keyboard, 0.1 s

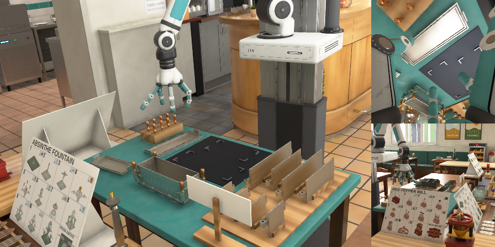R -97 479 1433, 1 100 0, 66 0 -75, 105, tips 0 -61 147, 113 -37 129, 35 49 147, -35 49 147, -113 -37 129. Base. Camera 1497, -3 37 93, 100 9 0

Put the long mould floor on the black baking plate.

> a1 f12
